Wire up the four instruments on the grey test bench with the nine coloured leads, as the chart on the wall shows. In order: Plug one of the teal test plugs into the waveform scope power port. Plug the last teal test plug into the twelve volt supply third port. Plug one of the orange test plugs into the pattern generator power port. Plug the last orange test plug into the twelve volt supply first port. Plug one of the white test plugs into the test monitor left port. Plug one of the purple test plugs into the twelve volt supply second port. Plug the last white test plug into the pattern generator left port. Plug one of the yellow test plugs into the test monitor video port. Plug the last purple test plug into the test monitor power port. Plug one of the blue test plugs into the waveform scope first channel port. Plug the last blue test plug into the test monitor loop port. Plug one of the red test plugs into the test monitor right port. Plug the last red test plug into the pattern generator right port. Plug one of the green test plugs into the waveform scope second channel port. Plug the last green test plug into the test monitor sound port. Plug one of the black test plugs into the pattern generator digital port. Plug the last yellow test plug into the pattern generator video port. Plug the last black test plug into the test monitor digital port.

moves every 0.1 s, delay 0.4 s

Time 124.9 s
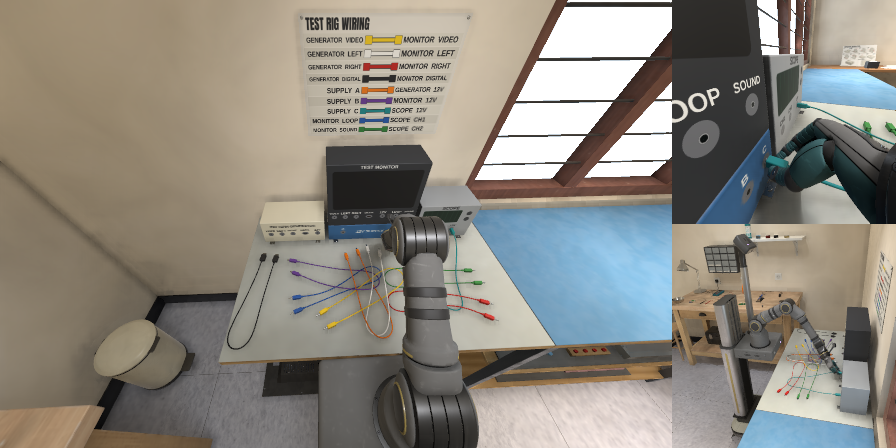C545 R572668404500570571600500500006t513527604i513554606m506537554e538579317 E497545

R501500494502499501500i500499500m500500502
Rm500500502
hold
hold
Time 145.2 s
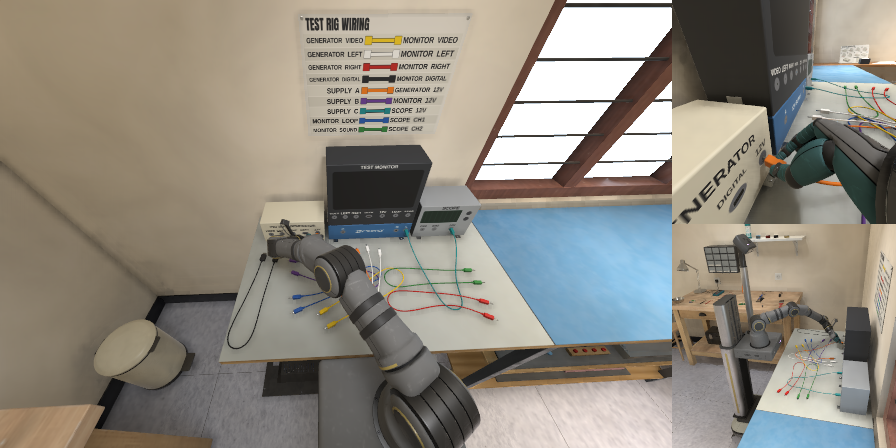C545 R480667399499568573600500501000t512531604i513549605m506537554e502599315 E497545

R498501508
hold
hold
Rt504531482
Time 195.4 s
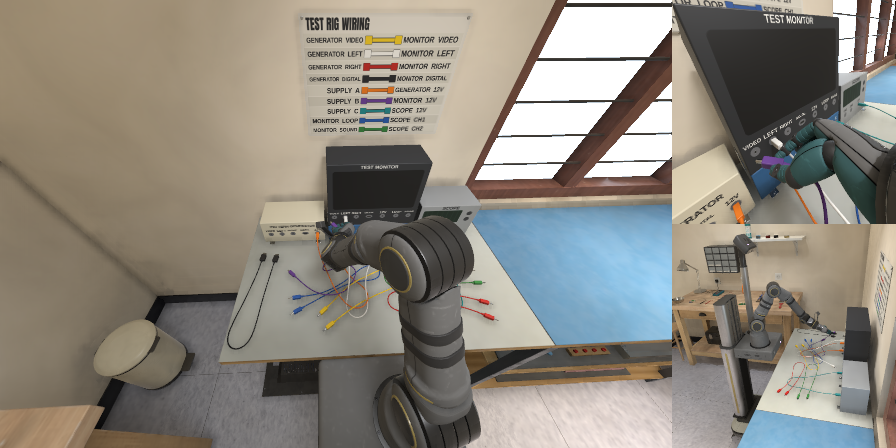C545 R506641385459557571587500550001t514531604i514550605m506538553e527557292 E497545

R561525504495516498500
R561525505495516498500
R561526505495516499500
R557525506495515499500
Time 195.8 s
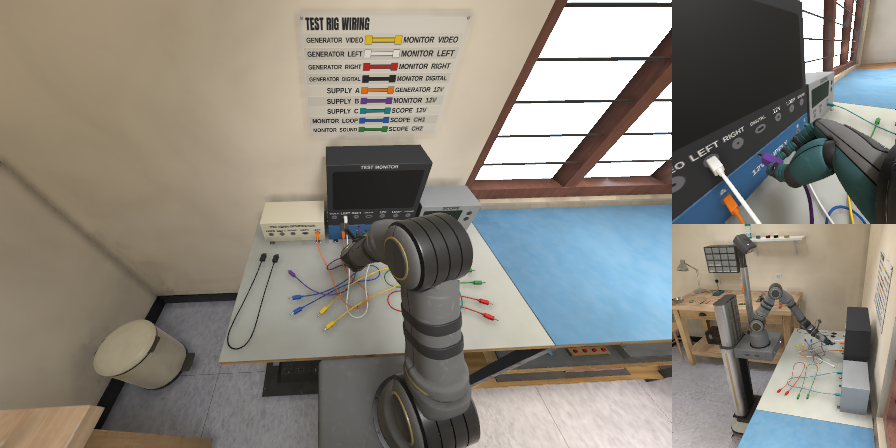C545 R528649386474563574595501532001t516530604i513551605m506538553e530559298 E497545

R552523508495513500500
R538519515496510500500t498507497
R524516521498506500500
R511512524
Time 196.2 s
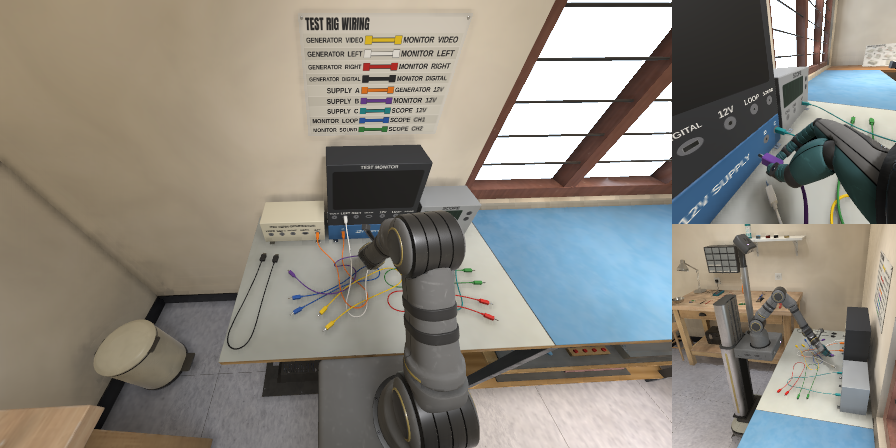C545 R550659387490567573599500514001t516530604i513551605m506538553e533565305 E497545

R504508522t499509497i502491496
R501504515t499507498i501492497
hold
Ri501493498
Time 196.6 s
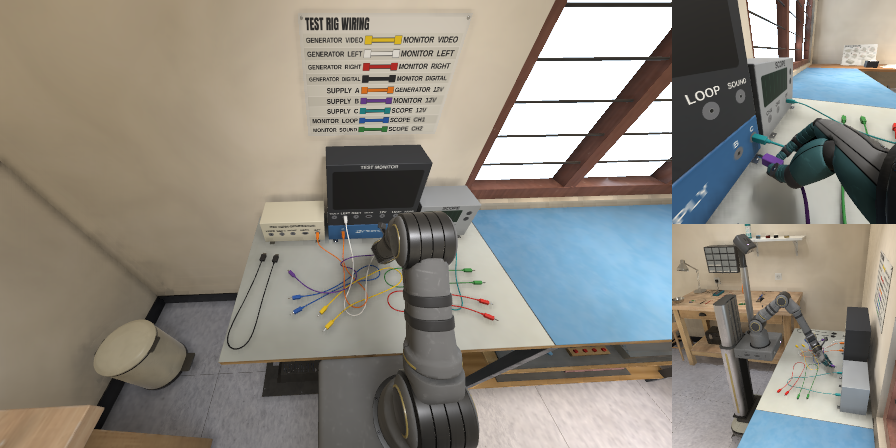C545 R562666392498570571600501502001t515530604i513551605m506538553e535572312 E497545

hold
hold
hold
hold
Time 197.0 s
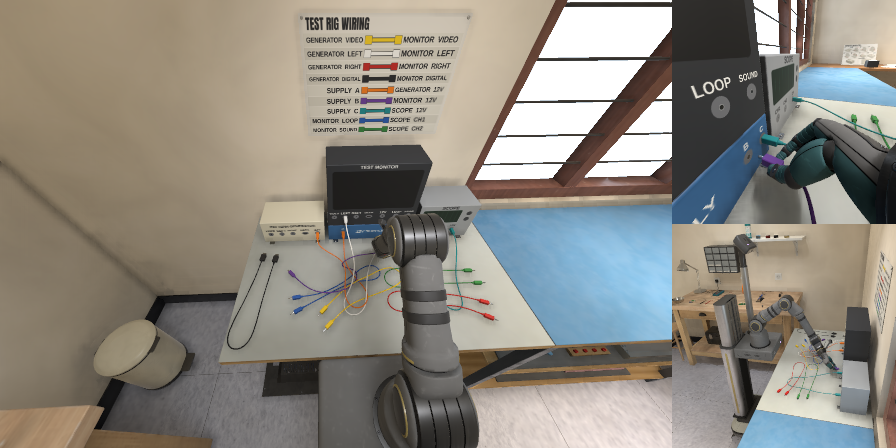C545 R563667397498570571600500502002t514530604i513550605m506538553e535574314 E497545

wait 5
R500500504500497500500
R500501507501494500500
R500501508501494500500
R500501507
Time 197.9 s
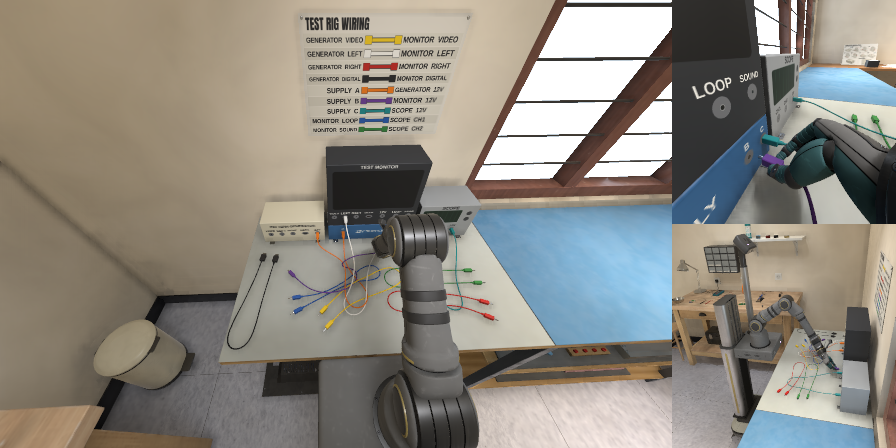C545 R563667397498570571600500502002t514530604i513550605m506538553e535574314 E497545

R499501508t498507498
R499500508
R499500507
Rt500508497i501492497
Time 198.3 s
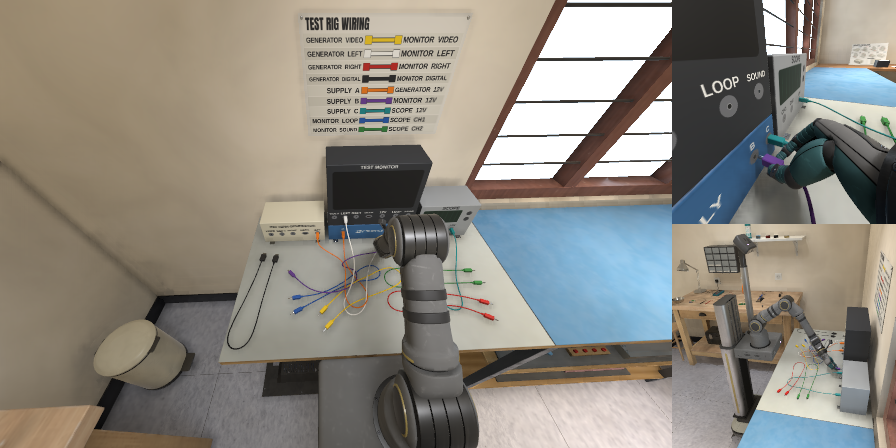C545 R562667400494570571600500508002t514530604i513550605m506538553e535575314 E497545

Rt502510497i502490497
Rt502512496i502488496
Rt503514495i503487495
Rt503519493i503481492
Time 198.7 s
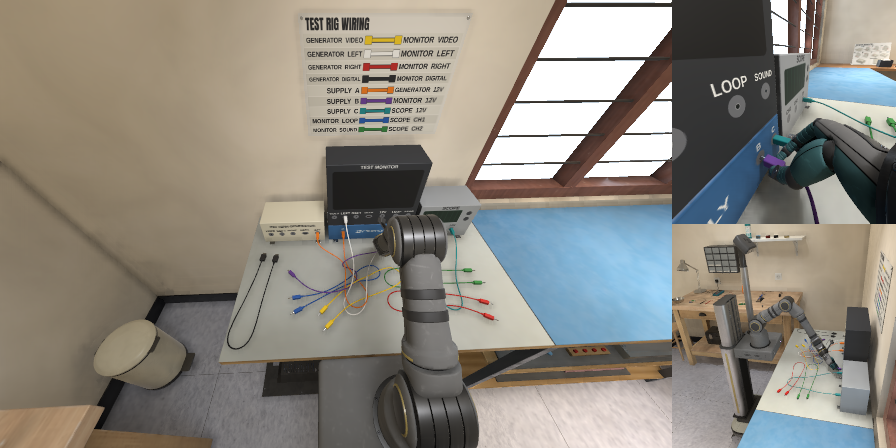C545 R562668402494570571600500508002t511530604i513550605m506538553e535576315 E497545

R499500502t505530485i506471484m500499501
R497499503t506534480i504467478
R496500504i502467478
R496500504m500500499
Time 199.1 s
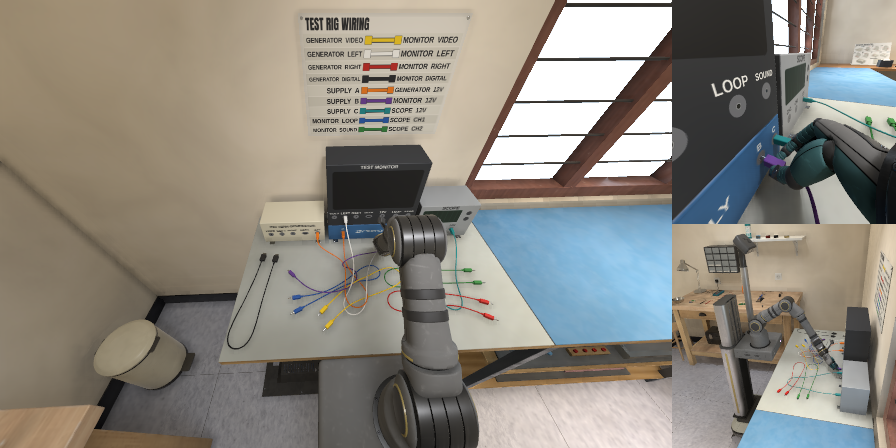C545 R562668402494570571600500508001t512531604i517550605m506538553e535576315 E497545

R497501505t509534480
R498501506
R498501507
R499501508
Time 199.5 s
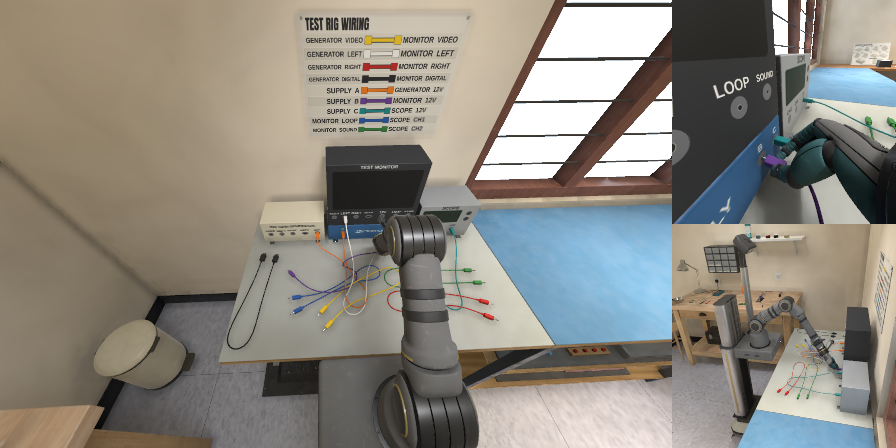C545 R562667402494570571600500508000t510532604i513550605m506537553e535576315 E497545

R498500507500499500500
hold
R498500506
R498501506
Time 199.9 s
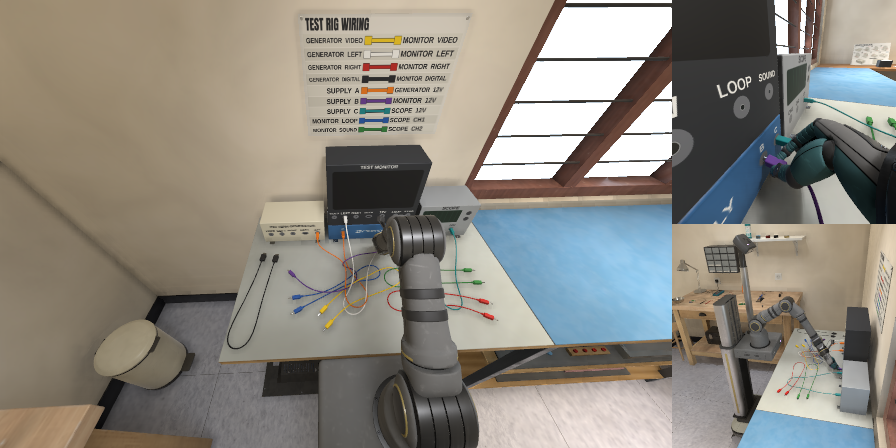C545 R562667403494570571600500508000t511532604i513549604m506537552e535577316 E497545

hold
Rt510534479i508467479
R498500507
R497500508
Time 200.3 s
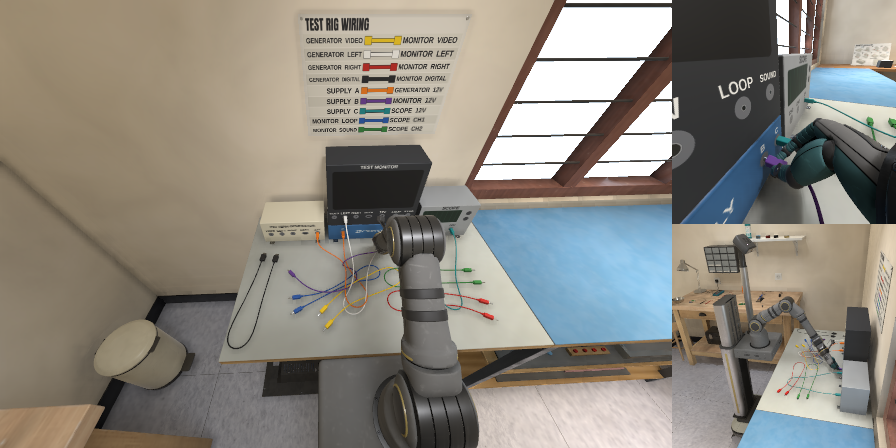C545 R562667403494570571600500508000t511532604i513549604m506537552e535577316 E497545

R497500509
R497501509
hold
hold
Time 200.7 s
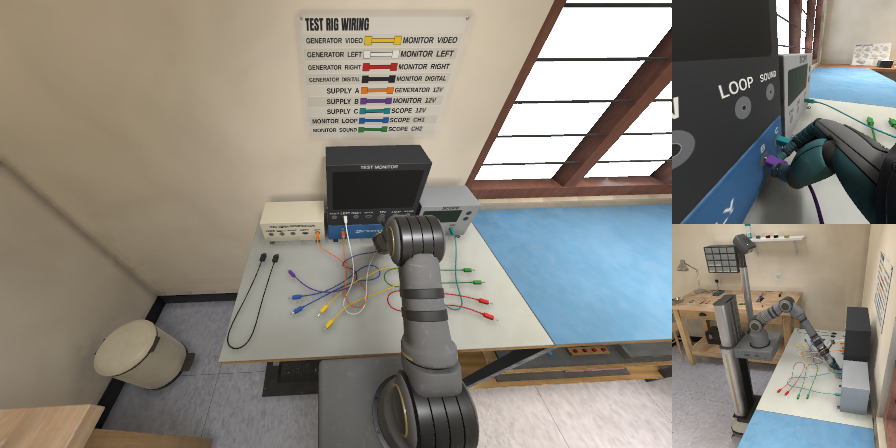C545 R562667404494570571600500508000t511532604i513550605m506537552e535577316 E497545

R498501504
R499501502
R499501500
R500501499
R500501499
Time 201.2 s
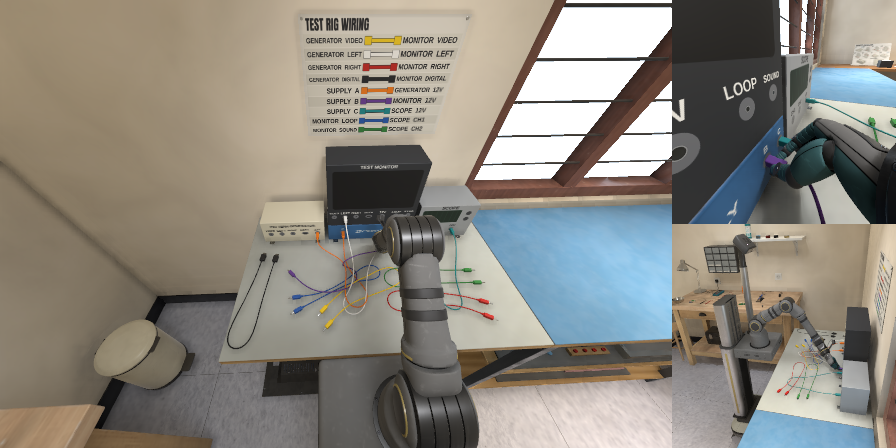C545 R562667404494570571600500508000t512532604i513550605m506537552e535577317 E497545

hold
hold
R500500500t506527486i506474486
R501500501t502510497i502490497
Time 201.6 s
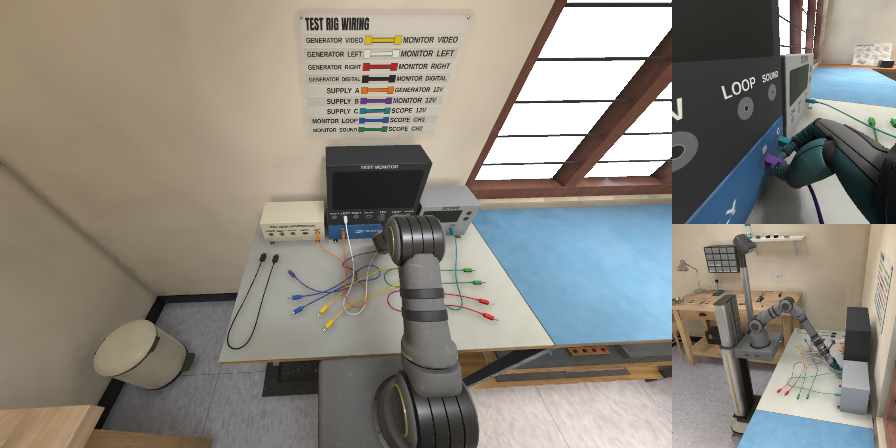C545 R562667403494570571600500508000t513532604i513549605m506537552e535577316 E497545

Rt500499500i500501500
Rt500499500i500501500
R501500501t500499500i500501500
R501498499t500498500i500502500
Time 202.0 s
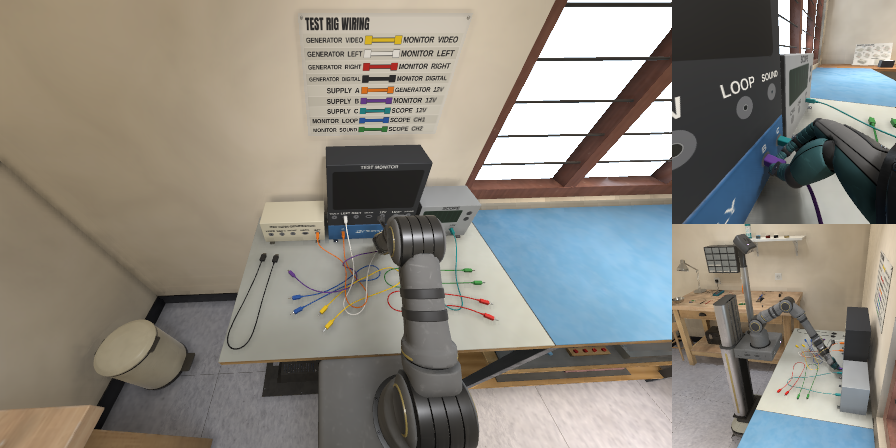C545 R562667403494570571600500509000t514532604i513550605m506537552e535577316 E497545

R501487490t500493500i500506500m500500502
R502475479t500486499i500512500m500500505
R502465466501500500500t500489500i500509500m500500506
R502461457t500494500i500504500m500500505
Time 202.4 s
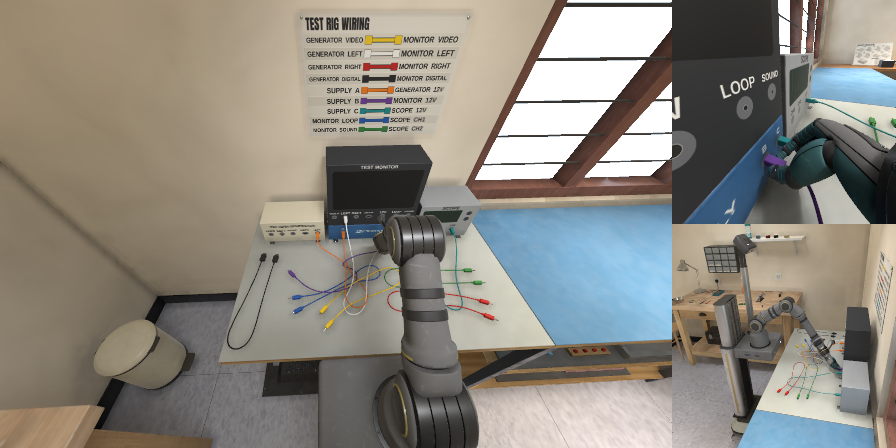C545 R562667403494570571600500509003t513529604i513552605m506537552e535577316 E497545

R502463451501500500500i499500500m500500505
R502468449
R502474454501500500500
R501479462
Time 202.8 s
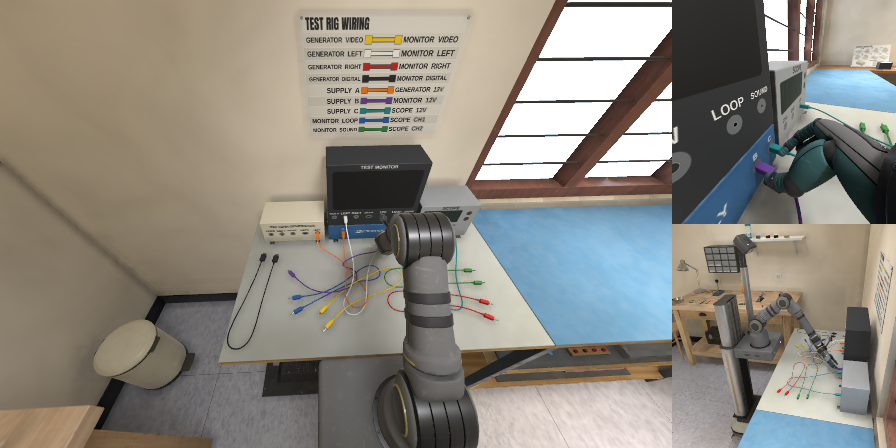C545 R562659395494569572600500509020t513517604i513562605m506537558e536566306 E497545

R501481474
R501482484m500500501
R501487492
hold
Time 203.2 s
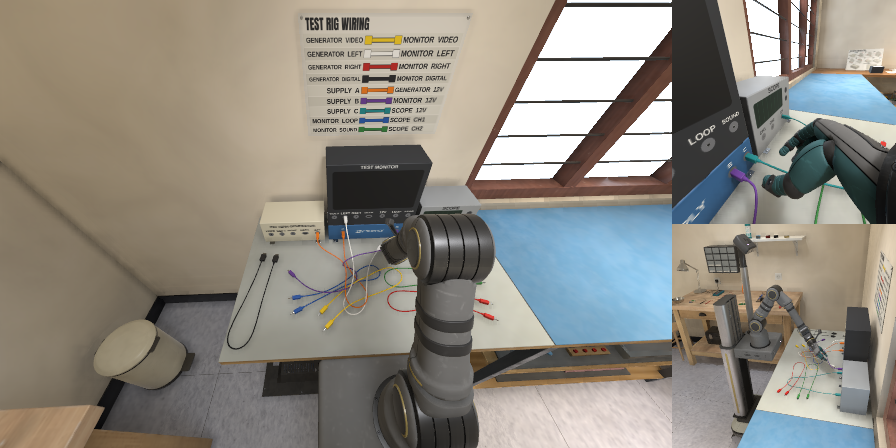C545 R563648379493568573600500509020t513517604i512562605m506537561e537555292 E497545

hold
hold
B500501500
B500508500
